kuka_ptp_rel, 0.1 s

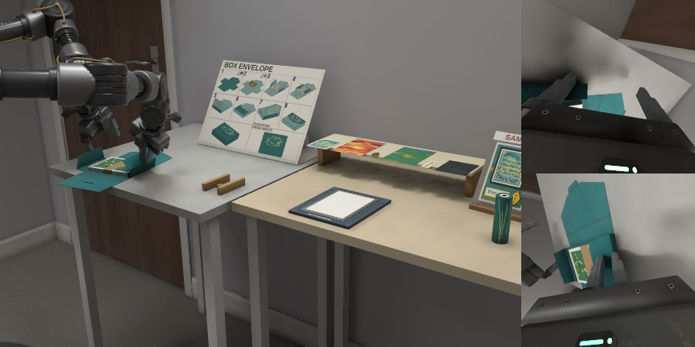R joints 85 11 -100 71 -47 19 -58, 593 36 48, -6 59 -80, 52 -67 -53, 14. L joints 103 18 -127 115 -74 -19 134, 514 249 40, 31 30 -90, 72 55 43, 110. Torso joints 684. Base. Camera 220 -1683 576, 37 87 -33, 91 -41 -3

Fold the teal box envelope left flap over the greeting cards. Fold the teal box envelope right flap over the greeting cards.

R: PTP_REL {A1 -0.29, A2 -0.02, A3 0.02, A4 -0.23, A5 0.24, A6 0.06, A7 -0.14}
R: GRIP(14.8)
L: PTP_REL {A1 -0.03, A2 -0.04, A3 0.01, A4 -0.17, A5 0.03, A6 0.07, A7 -0.14}
L: GRIP(110.0)
